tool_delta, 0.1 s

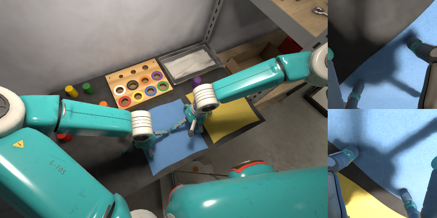R 143 627 221, -1 100 0, -43 0 90, 89, tips 0 -51 124, 95 0 110, 0 51 123, -95 0 110. L -49 628 129, 1 100 -1, -43 1 90, 90, tips 0 52 123, 95 0 110, 0 -52 123, -96 0 109. Base. Camera 642, 3 91 40, 100 -4 0

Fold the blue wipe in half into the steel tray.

R501500504500500500501t500500500i501500499m500500500r498500498 L500501504500500500501t500500500i501500499m500500500r500500500 B500500500
